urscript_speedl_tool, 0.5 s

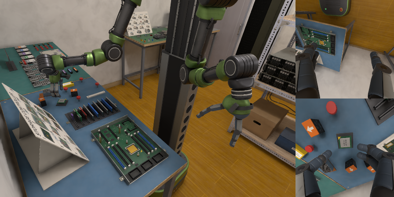R -488 622 914, 0 100 3, 9 3 -99, 60, tips 0 -40 140, 12 37 139, -12 37 139. L 286 448 487, -31 95 5, 66 25 -71, 126, tips 0 75 145, 12 -74 147, -12 -74 147. Base. Camera 702, 4 57 82, 100 -7 0

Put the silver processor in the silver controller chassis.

speedl(in_tool([0.001, 0.000, 0.010, 0.00, 0.00, 0.00]), a=5) # right
rq_move(189) # right
set_thumb([0.000, 0.021, -0.011]) # right
set_index([0.000, -0.018, -0.007]) # right
set_middle([0.000, -0.018, -0.007]) # right
speedl(in_tool([0.000, 0.000, 0.000, 0.00, 0.00, 0.00]), a=5) # left
rq_move(0) # left
set_thumb([0.000, 0.000, 0.000]) # left
set_index([0.000, 0.000, 0.000]) # left
set_middle([0.000, 0.000, 0.000]) # left
set_base([0.000, 0.000, 0.000])
